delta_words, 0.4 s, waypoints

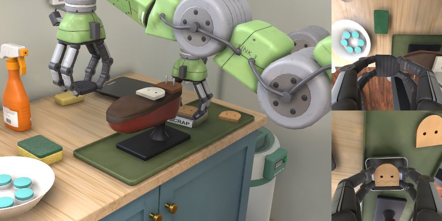R 83 491 1207, 0 100 0, 87 0 -49, 49, tips 19 -32 146, 18 33 146, -18 36 146, -18 -35 146. L -156 324 908, 0 100 0, 66 0 75, 43, tips 19 29 146, 18 -30 146, -18 -30 146, -18 29 146. Base. Camera 530, 2 38 92, 100 -5 0

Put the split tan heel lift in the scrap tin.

R right 3 up 15 away 1 ccw 1 open 11t500493500i500507500m500506500r500494500 L right 0 tipaway 0 close 15t498465485i506552469m506552470r506449471 B500500500
